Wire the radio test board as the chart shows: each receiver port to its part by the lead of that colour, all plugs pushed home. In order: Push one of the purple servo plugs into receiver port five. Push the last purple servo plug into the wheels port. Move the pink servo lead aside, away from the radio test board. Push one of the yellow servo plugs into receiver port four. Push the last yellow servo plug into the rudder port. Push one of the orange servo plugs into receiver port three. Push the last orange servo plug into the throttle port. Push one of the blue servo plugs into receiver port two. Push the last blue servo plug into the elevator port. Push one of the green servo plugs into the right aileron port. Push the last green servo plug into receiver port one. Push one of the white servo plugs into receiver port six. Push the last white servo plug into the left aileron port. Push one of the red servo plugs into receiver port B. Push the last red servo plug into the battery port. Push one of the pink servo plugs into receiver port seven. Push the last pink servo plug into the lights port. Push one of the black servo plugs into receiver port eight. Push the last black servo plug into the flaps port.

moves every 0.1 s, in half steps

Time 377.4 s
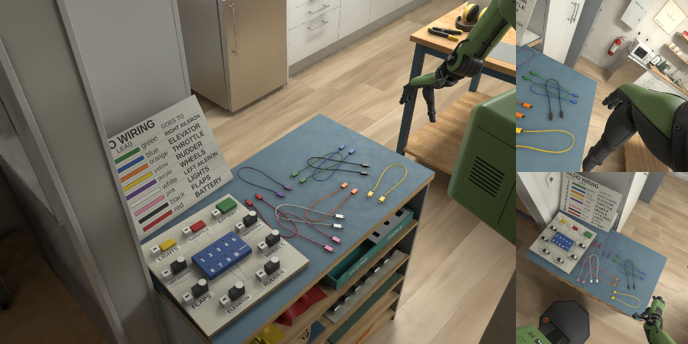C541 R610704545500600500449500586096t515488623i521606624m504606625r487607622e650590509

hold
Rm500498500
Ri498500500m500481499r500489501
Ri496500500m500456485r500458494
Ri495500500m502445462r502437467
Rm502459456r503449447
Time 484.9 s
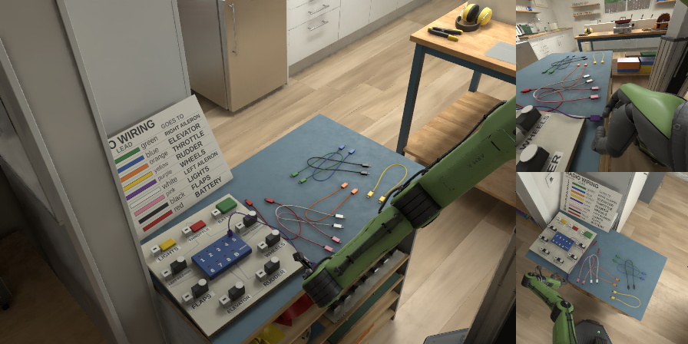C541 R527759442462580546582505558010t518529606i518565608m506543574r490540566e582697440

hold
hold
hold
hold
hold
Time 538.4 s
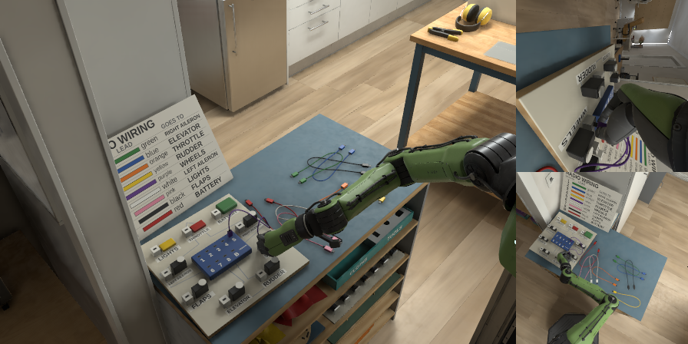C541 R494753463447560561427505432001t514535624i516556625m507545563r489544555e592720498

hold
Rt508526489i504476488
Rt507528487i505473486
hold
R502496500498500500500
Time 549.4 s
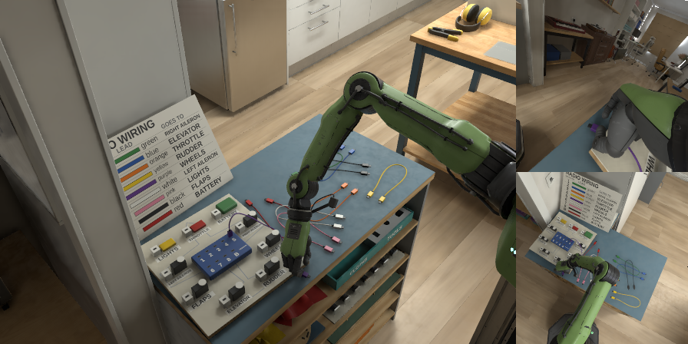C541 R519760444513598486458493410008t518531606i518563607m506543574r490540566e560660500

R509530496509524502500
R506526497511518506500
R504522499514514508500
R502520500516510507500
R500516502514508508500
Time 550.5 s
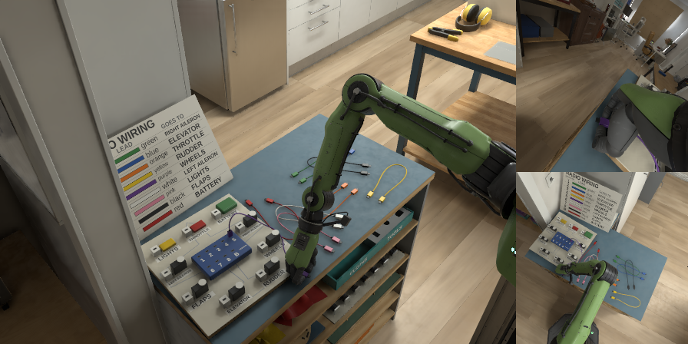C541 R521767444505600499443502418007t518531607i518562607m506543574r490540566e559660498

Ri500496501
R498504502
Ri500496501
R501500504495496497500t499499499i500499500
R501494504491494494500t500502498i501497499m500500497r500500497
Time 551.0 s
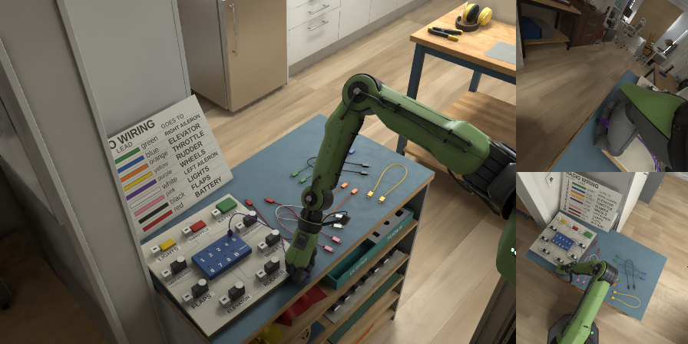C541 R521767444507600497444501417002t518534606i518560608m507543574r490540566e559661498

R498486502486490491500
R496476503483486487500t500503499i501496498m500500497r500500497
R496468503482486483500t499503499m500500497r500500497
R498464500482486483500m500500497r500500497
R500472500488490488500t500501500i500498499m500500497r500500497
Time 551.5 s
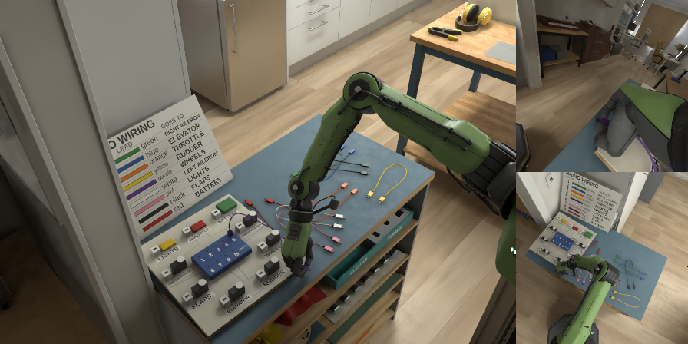C541 R521760444519597484452495412002t518535606i519559607m507543568r490540561e560660499

R502486500t500501500r500501498
Rm500501499
Rr500501500
Rr500500501
hold
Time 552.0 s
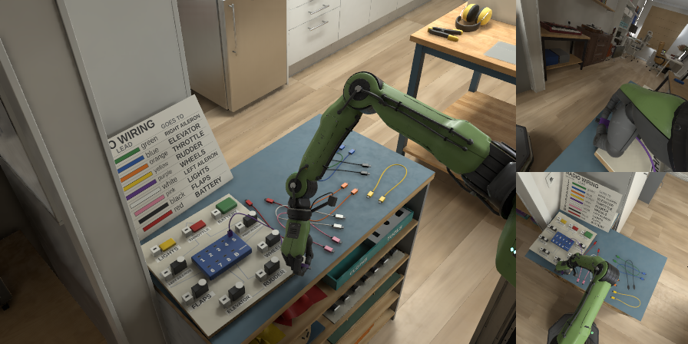C541 R521759444521596483453495412003t518534606i518559607m507544567r490541560e560660499

R498492500498498498500t500502499m500500501
R494472499489492498500
R489456496484486503500t500503499i500497499
R484456493483484516500m500500499
R482468489487486525500
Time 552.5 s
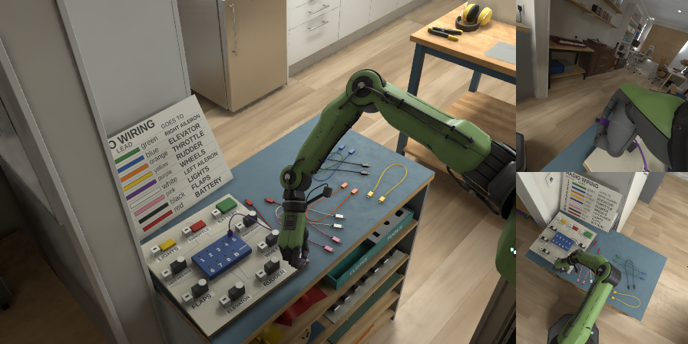C541 R518751443517595475463483409002t518534606i518559608m507544567r490541560e562660501

R479484484494496532500r500500499
R477498478500506533500
R479508476506514531500
R479510478512518528500
R482510481515522526500
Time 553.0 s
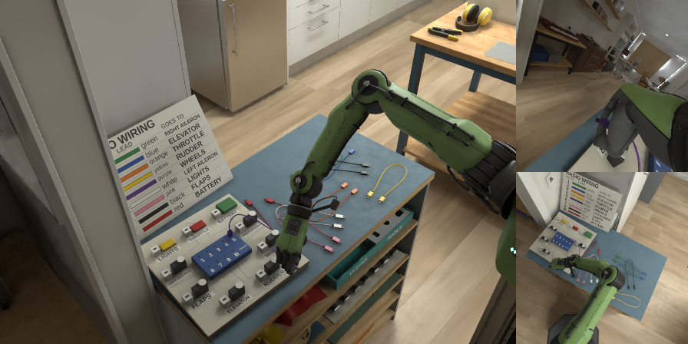C541 R512752438492597478462477410002t518534606i518559608m507544567r490541559e566663505

R485508487517522523500
R490504492518522521500
R493500495520524521500
R496496501520524521500
R499492504520524519500
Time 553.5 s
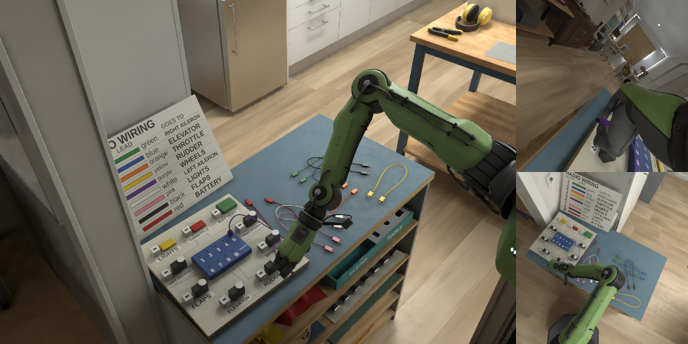C541 R509752437469595501446483417002t518534606i518559608m507544567r490541559e566662505

R500488510520526517500
R499486515519526515500
R495486515518526511500i501496498
R486488511515524505500m500500499r499501499
R474494501508518498500i501497498
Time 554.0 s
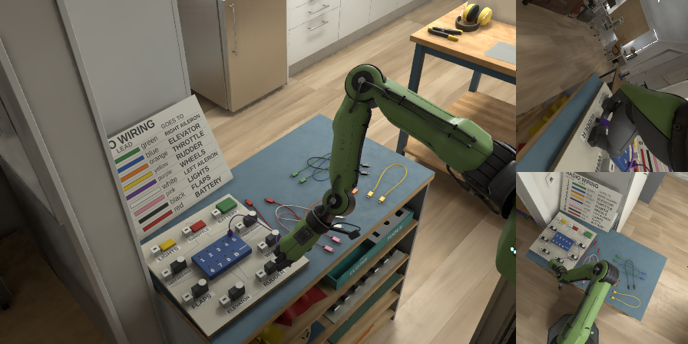C541 R507749441464590522431490429002t518534606i519558607m507544566r490542559e560655498

R466500494499512494500i500498499
R478502494r500500501
Rm500500501
R500500502500500500500t501502499
hold
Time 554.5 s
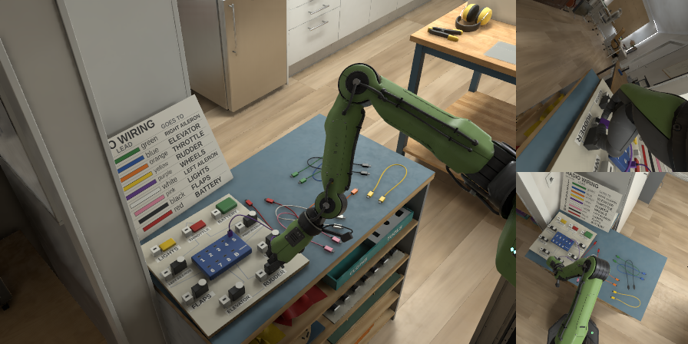C541 R503749441467592523428491432002t518534606i518559607m507544567r490542559e554649489

hold
hold
R500502500
R502512500e500514500
R502528500e500530502
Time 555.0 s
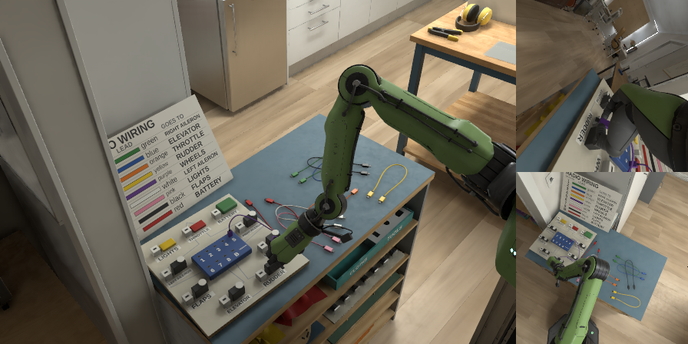C541 R503751441467592523428491432002t519534606i518559607m507544567r490542559e554649489

R500538498e500540500
R498534498e500534498
R500520498e500520498
hold
hold
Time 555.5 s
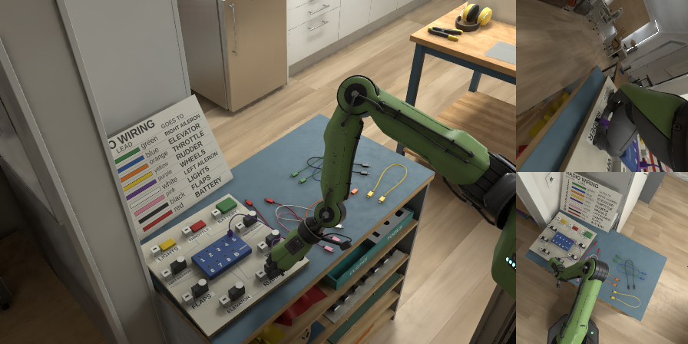C541 R503756441467592523428491432002t519534606i518559607m507544567r490542559e554656489

hold
hold
R498510500506496499500
R498518498513492495500
R499522496513492495500
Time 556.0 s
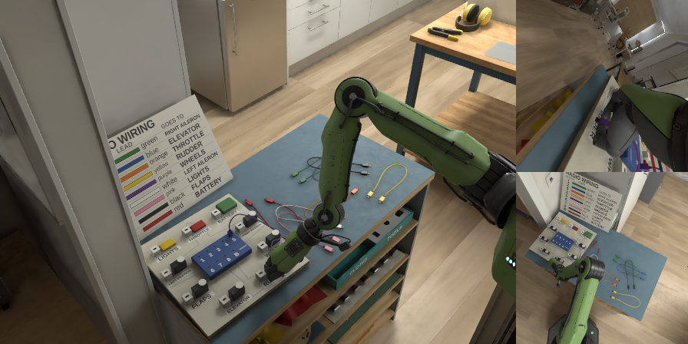C541 R503758441468591526429495429002t519534606i518559607m507544567r490542559e552655486

R499520496509496494500
R500518500505498495500
R500514502504500497500
hold
hold
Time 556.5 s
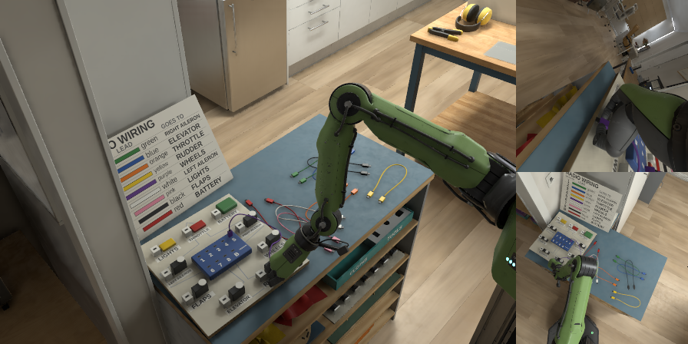C541 R503762441470591530431501428002t519534606i518559607m507544567r490542559e548654479

hold
Rt500501500i500499499
R500502500t500501500i500499500
Rt500498500i500501500
Rt500497500i500503500
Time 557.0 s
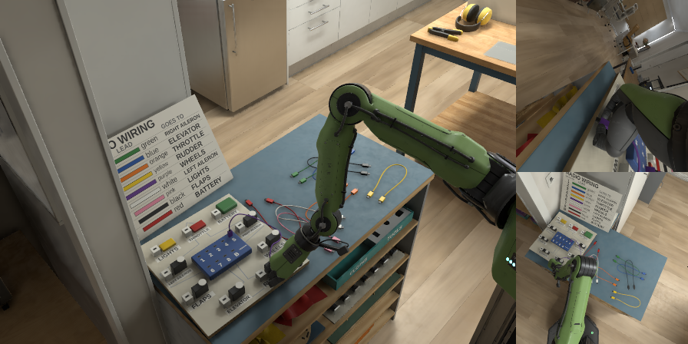C541 R503762441471591530431501428004t519533606i518560608m507544567r490542559e548654479

R500500500t500496500i499504500
Rt500496500i499504500
Rm500499503r500499503
Rt499499500i500502500m500499505r500499505
R500496500m500500506
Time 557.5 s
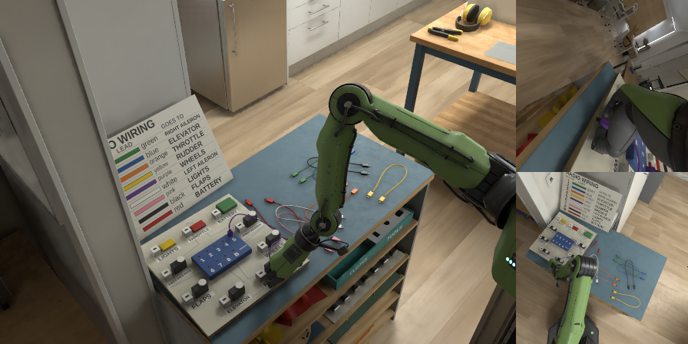C541 R503762441470591530431501428010t518529606i518564608m507543571r490541563e548654479

R500490500498498502500r500499504
R500482502497498505500
R500474502496498509500m500500501
R500466502496498513500
R500460502497500517500
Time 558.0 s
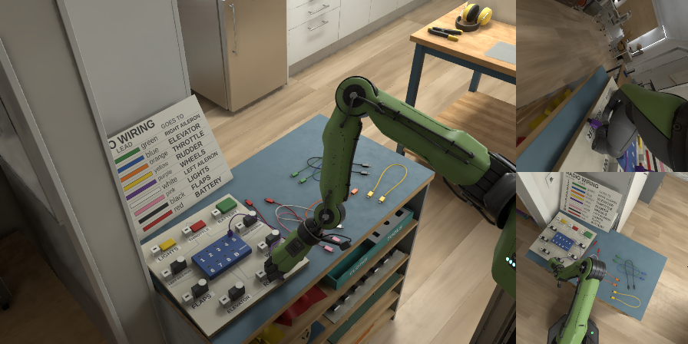C541 R503757441465589527432495427010t518529606i518565608m507544574r490540566e553655487

R500466502497500515500
R500482500500500508500
R500494500
R500500498
hold
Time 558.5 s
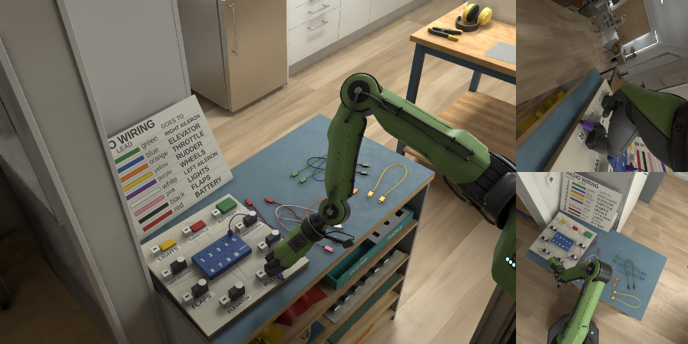C541 R502752441459587527432490427010t518529606i518565608m507544574r490540566e556657492

Rt500499501i499501502
Rt500493509i498509511
Rt501481517i497524517
Rt501468516i499533513
Rt500469508i500526505
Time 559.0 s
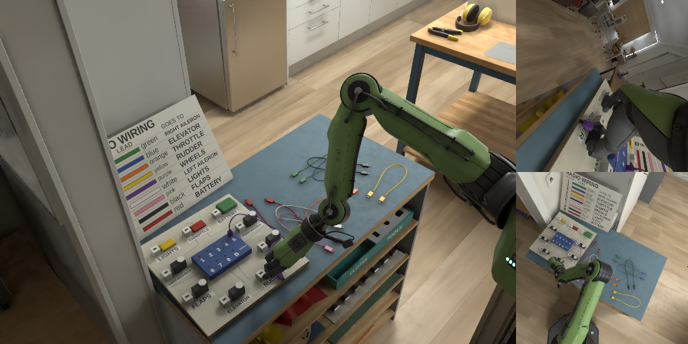C541 R502752441459587527432490427051t519504625i515595625m507544574r490540566e556657492

Rt498478500
Rt496489498i500507499
Rt497495499
hold
hold
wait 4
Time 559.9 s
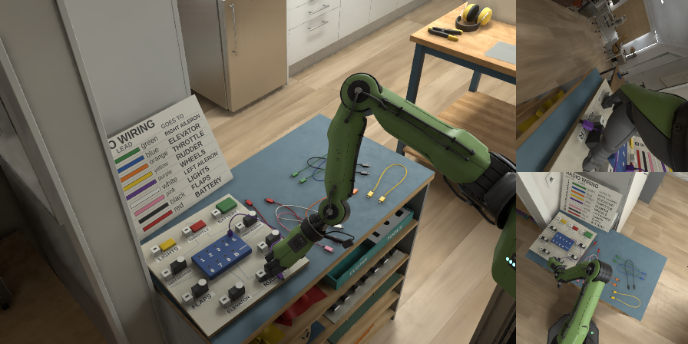C541 R502752441459587527432490427071t515488623i515604624m507544574r490540566e556657492

R501490496488496500500t500509501i500496501
R500484490476490501500t500517501i500488501
R495490487471484496500i500488501
R489502488473480489500t500513500i500492499
R486508489474480483500t500514500i500492499
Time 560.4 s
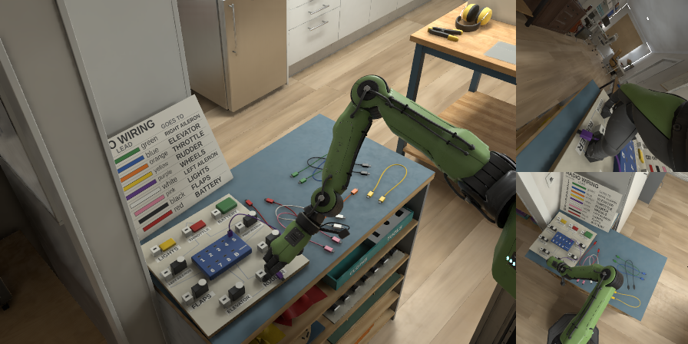C541 R502751438460591507439479424047t515505624i515590626m507544574r490540566e565666503

R486506492475480478500t500515500i500490499
R492500502477480476500t500513500i500488500
R498494509481482475500t500510500i500488500
R500492512482484473500t500508500i500488500
R501488516484486470500t500508500i500488500
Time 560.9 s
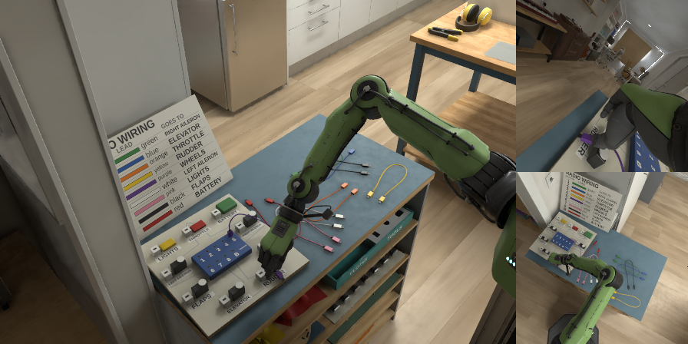C541 R500751438481597484447476419020t515523624i515573625m507544574r490540566e565666503

R500486518489490465500t500498500i500499500
R500484520495496464500t501504499i501495499m500500499r500500499
R497486517499504464500t500503500i500496500m499500501r501500500
R494490513503512465500t500503500i500496500
R494492511505516464500t500502501i500498501m500500501r500500501
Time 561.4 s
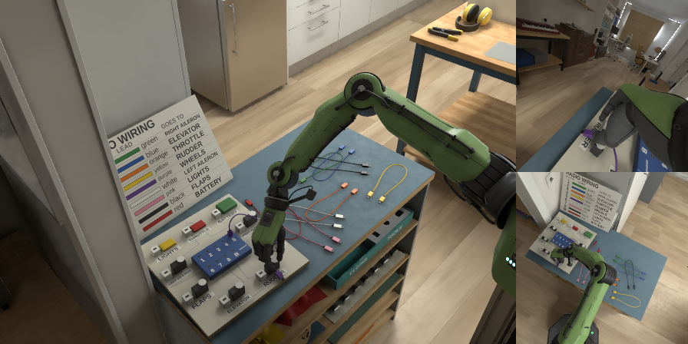C541 R501748443514597479440491420011t515528624i516565625m506543574r490540566e559659496

R492492510502520469500t500502500i500498500
R490490510499522474500t500507498i500493498m500500498r500500498
R490488512498520480500t500501500i500499500m499500500r500501500
R494492509498512488500m500500501r500500501
Rm500500501r500500501
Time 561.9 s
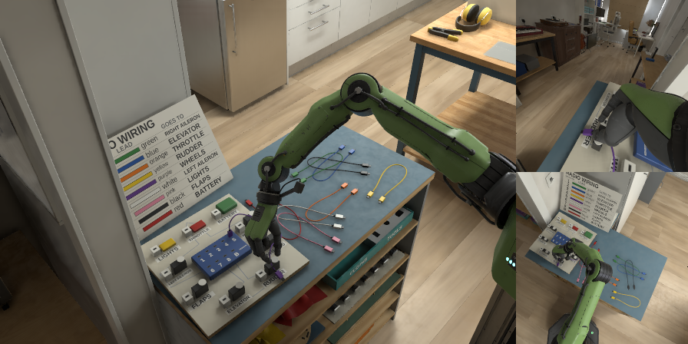C541 R500745445528593475429502430007t515531624i516563625m506543574r490541566e556657492

Ri499501500
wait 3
R500502500
R500512500e500512498
R500522500e500522498
R500522500e500522498
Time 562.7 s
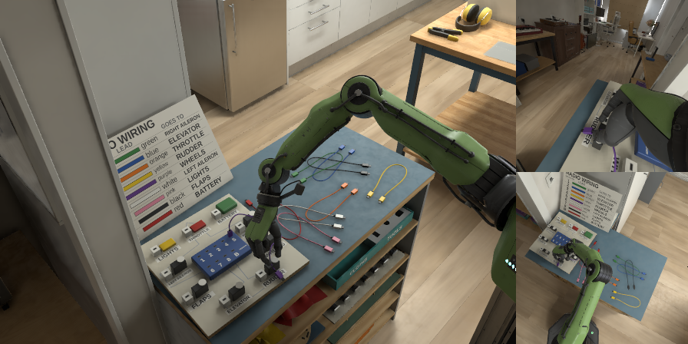C541 R500748445528593475429502430009t515530625i515564625m506543574r490540566e556659493

hold
hold
hold
hold
hold
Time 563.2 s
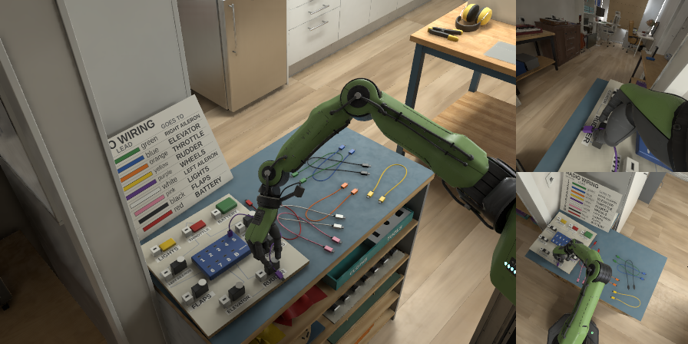C541 R500749445528593475429502430009t515530625i515564625m506543574r490540566e556660492

R505510493
R511520486502502502500
R513526485505504503500
R512528489505506503500
R507524495505504503500
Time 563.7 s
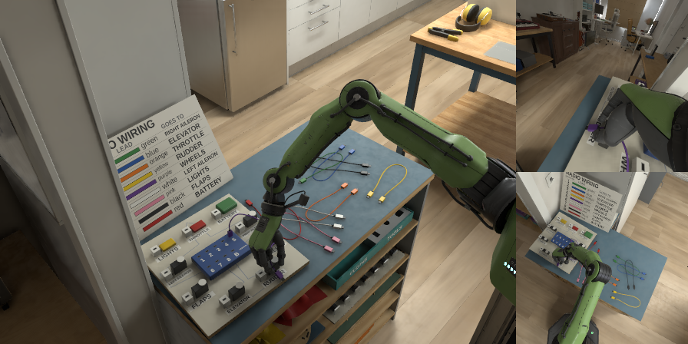C541 R502753443526594476427503432009t515530625i515564625m506543574r490540566e556661492

R504522499505504505500
R502518500505504505500
R502514498
hold
R500502500502500500500t499500500
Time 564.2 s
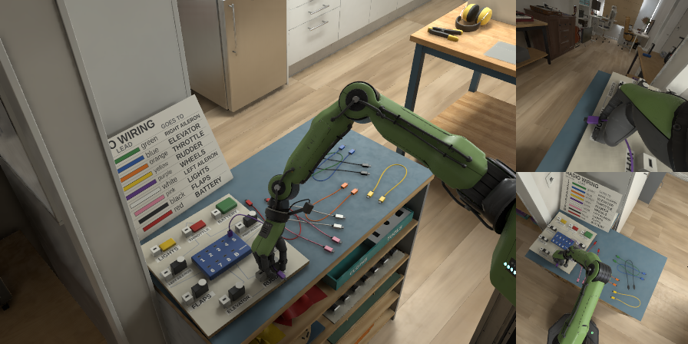C541 R502758443523595478425503434009t516530625i515564625m506543574r490540566e556662492

R500500500
hold
hold
Rt499501499m500500501
hold
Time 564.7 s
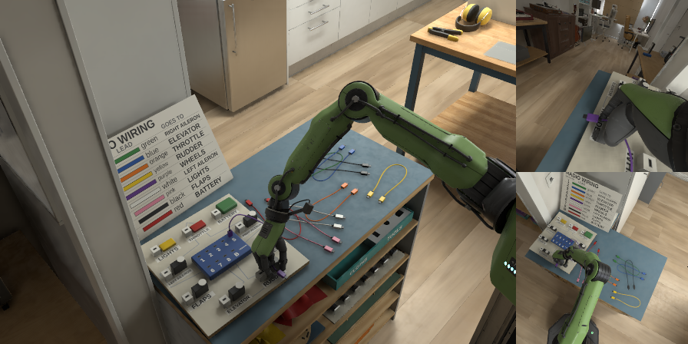C541 R502758443523595479425504434009t515530625i515564625m506543574r490540566e555662492

hold
hold
hold
hold
Rt499500500
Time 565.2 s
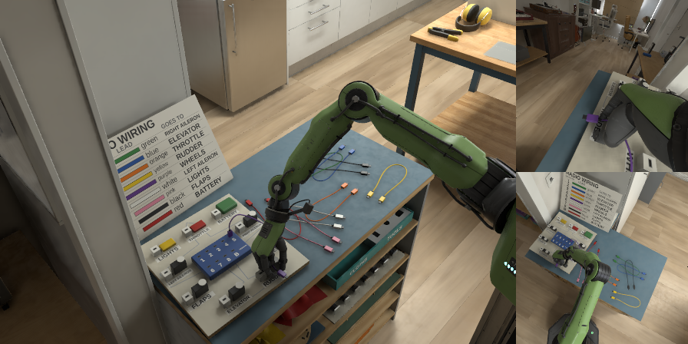C541 R502758443523595479425504434009t515530624i515564625m506543574r490540566e555662492

hold
R504500497
R505502495
R507502493t499501501
R507502493t500500501
hold
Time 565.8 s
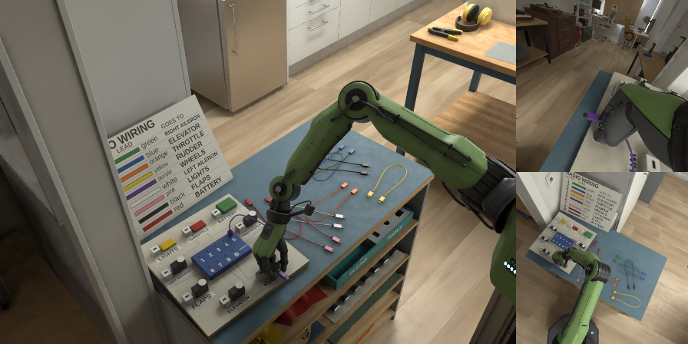C541 R503758442523595479425504434008t514530625i515564625m506543574r490540566e555662492

R504500497t501500500
hold
R502500500
hold
hold
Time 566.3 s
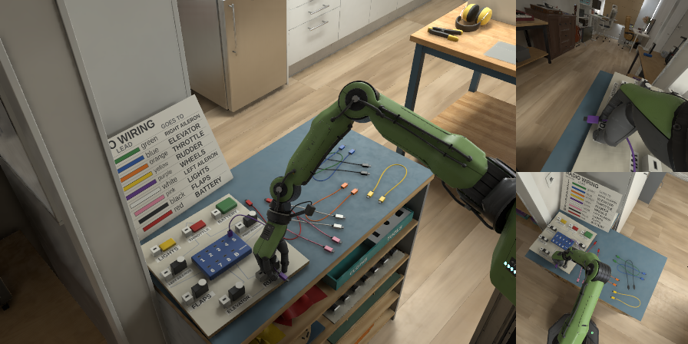C541 R503758441523595479425503434008t515530625i515564625m506543574r490540566e555662492

hold
R502500498
R503502495
R504502491
R506502491
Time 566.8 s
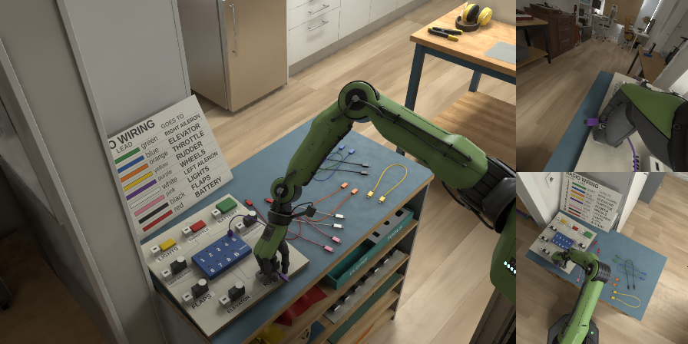C541 R504758441523595479425504434008t515530625i515564625m506543574r490540566e555661492

R506502491
R505502493r500500501
hold
hold
hold
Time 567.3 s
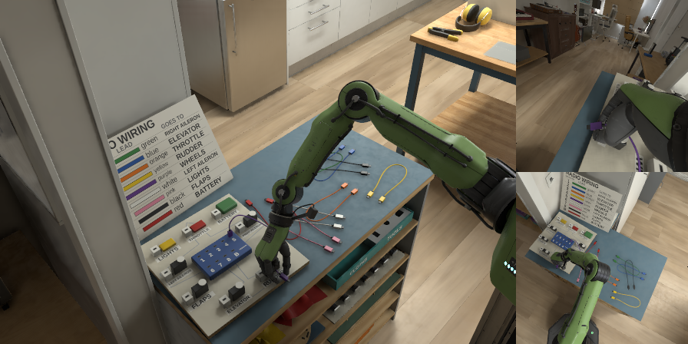C541 R505758439523595480425504434008t515530625i515563625m506543575r490540566e555661491

hold
Rt500506499i501496500
hold
Rt500505500i501495500
Rt500503500i500495500
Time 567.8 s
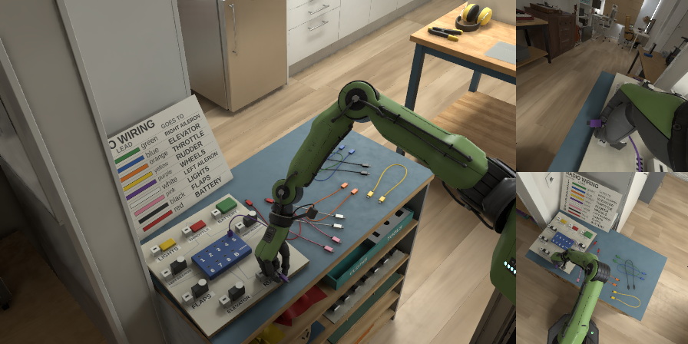C541 R505758439523595480425504434001t515535624i516559625m506543575r490540566e555661491

Rt500503500
Rt500504500i500495500
Rt500504500i501495500
Rt500504500i501495500
R500498500t500505500i501494499
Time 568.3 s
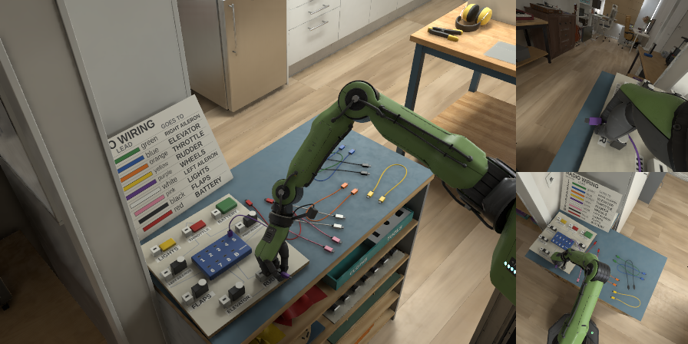C541 R505758439523595480425504434000t515539625i517554626m506543575r490540566e555661491

R500494500498498498500t500504498m500500499
R500488502495496497500t501511496i502489496m500500497r500500498
R499482504493496495500t501512496i502488496r500500497
R499476504491494494500t501507498i501493497m500500497r500500497
R499470504491494494500t501507498m500500497r500500497
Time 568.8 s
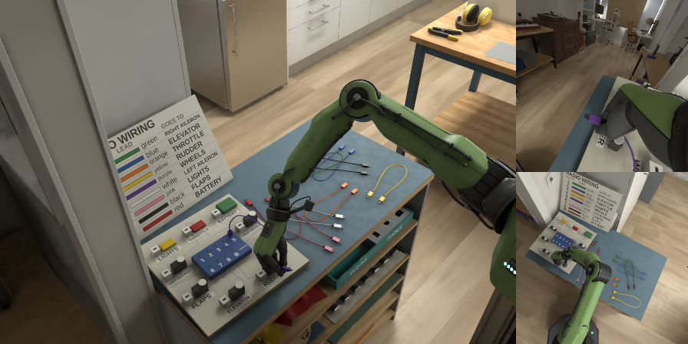C541 R505754440527593475428503431000t514540624i517550625m506544571r490540563e556661492

R498474502495494495500m500500497r500500497
R500486502497496496500t501510498i501493498m500500497r500500497
Rm500500497r500501497
R500500500m500500497
Ri501492497m500501498
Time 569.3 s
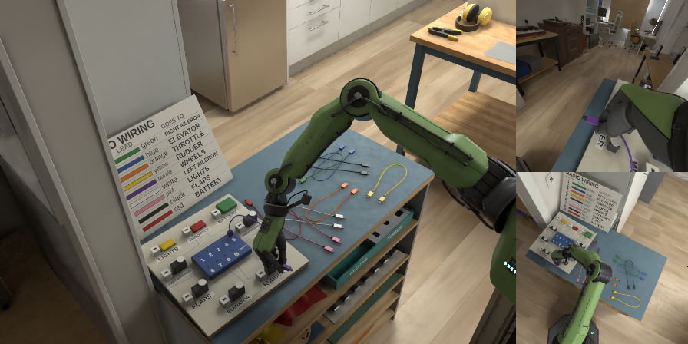C541 R505751440530592474430503429000t514541625i517551626m506544566r490541559e556661493

Rr500501499
R498504500502502502500
R493512505505504503500
R492518510507504505500
R492520512507504505500
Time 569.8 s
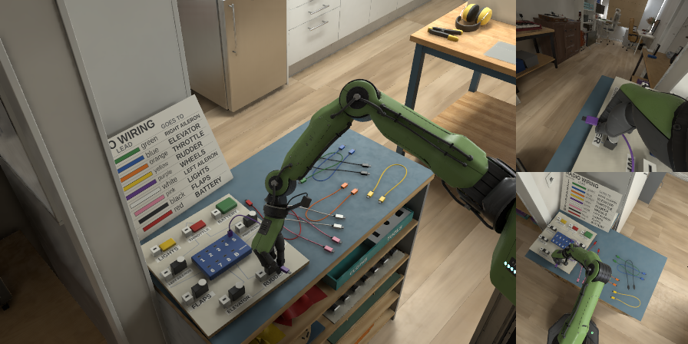C541 R503754442527593477428503431000t514542625i517551626m506545566r490542558e556661492

R492518510507504503500
R493514507507504503500t502509497i502490497
R495510505t502511496i502489496m500500499
Rt500509497i501490497
Rt500511496i501490496r500500499
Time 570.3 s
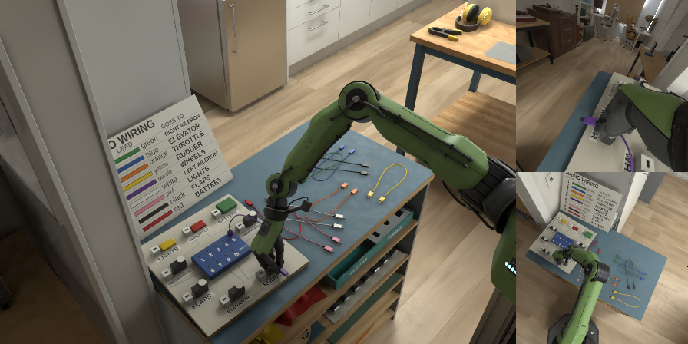C541 R502756443525595480426505432000t516541625i517550625m506545565r490542558e555661491

Rt500513496i502489496m500500499r500501498
Rt500515495i502487495m500500498
Rt500516495i503485494
Rt500517494i503484494
R498502500500500500500
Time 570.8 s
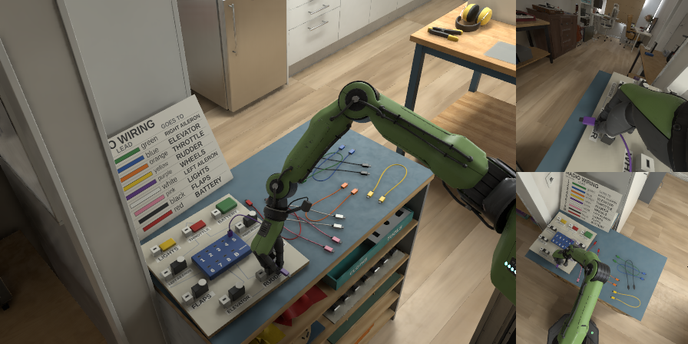C541 R502757443525595480426505433000t517542625i518550625m506545563r490543556e555661491

hold
Rt500518494
R498500502
hold
Rt500515495i502489496m500500501
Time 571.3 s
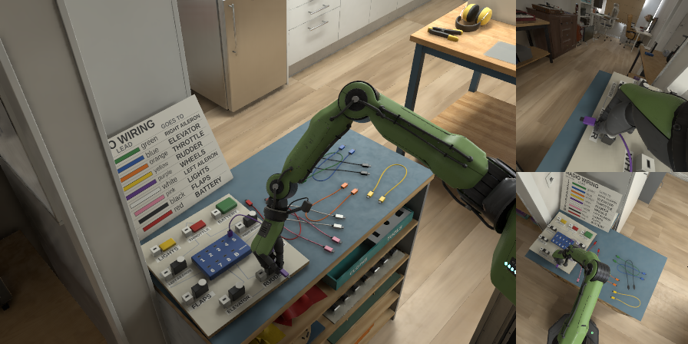C541 R502757443525595480426505433000t516541626i517549625m506544563r490543556e555661491

Rt499502498i500502500m500499505r500498504
Rt498488499i498516502m500498508r500497507
Rt499487499i498519501m500499508r500499506
Rt498484499i499513500m500500506r500499506
Rt498487498i499510498m500501504
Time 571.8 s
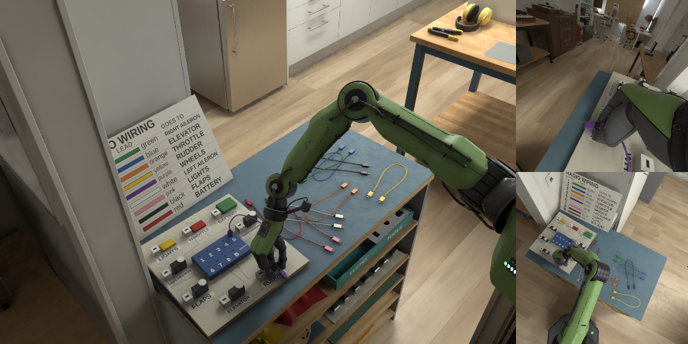C541 R502757443525595480426505433013t516526625i516564626m506543573r490540564e555661491

Rt498491498i499505499
Rt499499500
Rt500503501i500501500
hold
hold
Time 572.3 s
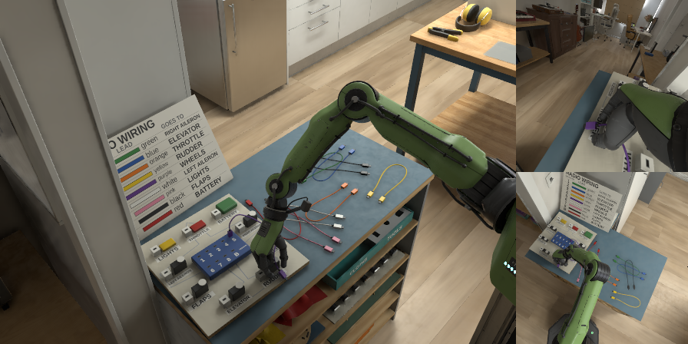C541 R502757443525595480426505433017t515524624i515568626m506544574r490540566e555661491

hold
R500496500498500498500
R500490502498498498500
R497480505495496497500
R493472507493494495500
R490466510493496495500
